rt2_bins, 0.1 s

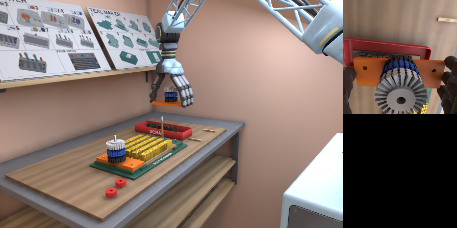R 818 -238 169, -1 0 -100, -98 -21 1, 151, tips 0 -89 176, 30 85 178, 0 86 179, -30 84 179. Camera 67 575 376, 66 -72 -24, -74 -67 -2

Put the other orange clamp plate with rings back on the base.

0 119 145 128 128 128 127 27 128 128 128 128 128 128 128 128 128 128 128 128
